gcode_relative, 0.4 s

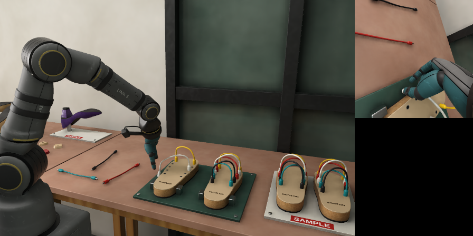R 419 -166 55, -17 -25 -95, 86 43 -26, 7, tips 13 25 105, 13 53 105, 5 37 62. Base. Camera -371 -593 454, 89 38 -26, 39 -92 -1

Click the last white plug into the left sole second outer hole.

G91 G1 X3.4 Y-12.6 Z-8.6 A-1.2 B-0.8 C0.5 S0.0
M100 (thumb) -0.1 5.7 0.2
M100 (index) 0.2 -4.7 -0.1
